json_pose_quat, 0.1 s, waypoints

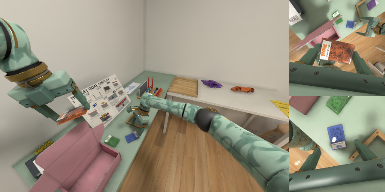R 552 -66 72, -10 37 -92, 97 26 0, 89. L 437 148 367, 9 -21 -97, 12 -97 22, 83. Base. Camera 158 -22 579, 81 -20 -55, -24 -97 0
{"right": {"position": [0.552, -0.066, 0.072], "rotation": [0.154, -0.597, -0.778, -0.118], "gripper": 0.089}, "left": {"position": [0.437, 0.148, 0.367], "rotation": [0.110, 0.991, 0.067, 0.039], "gripper": 0.083}, "base": [0.000, 0.000, 0.000]}

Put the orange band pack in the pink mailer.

{"right": {"position": [0.553, -0.067, 0.073], "rotation": [0.151, -0.597, -0.778, -0.121]}, "left": {"position": [0.404, 0.136, 0.277], "rotation": [0.049, 0.972, 0.219, 0.063], "gripper": 0.080}, "base": [-0.001, 0.000, 0.000]}
